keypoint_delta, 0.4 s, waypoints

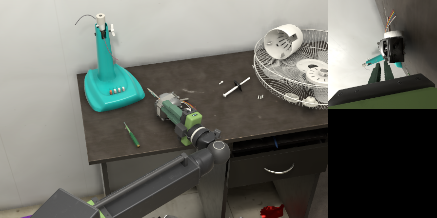R -6 1224 1316, -61 -1 80, -16 98 -11, 13. Camera 1314, -1 68 73, 100 1 0

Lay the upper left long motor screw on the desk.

R495506501511515509489501490
